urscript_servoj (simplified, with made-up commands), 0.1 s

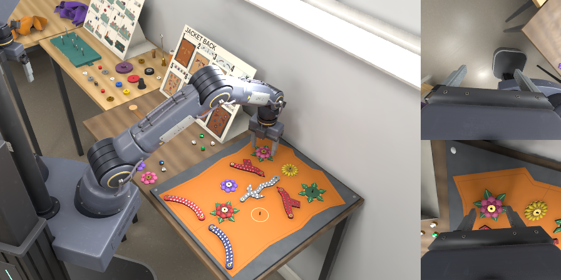R joints 43 42 6 70 -23 57 -12, 458 -557 45, 1 0 -100, -29 -96 -1, 68. L joints -22 -4 -23 110 -23 75 5, 340 299 259, 0 0 -100, 0 -100 0, 110. Torso joints 501. Base. Camera -645 -695 1086, 71 21 -68, 29 -96 0
right: servoj([0.7498, 0.7245, 0.0991, 1.2254, -0.3928, 0.9963, -0.2042])
right: rq_move(97)
left: servoj([-0.3851, -0.0687, -0.4097, 1.9157, -0.3932, 1.3017, 0.0844])
left: rq_move(0)
set_torso([0.501])
set_base([0.000, 0.000, 0.0000])

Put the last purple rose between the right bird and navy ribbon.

right: servoj([0.7196, 0.6433, 0.0939, 1.3357, -0.3954, 0.9784, -0.1621])
set_base([0.000, 0.000, 0.0002])
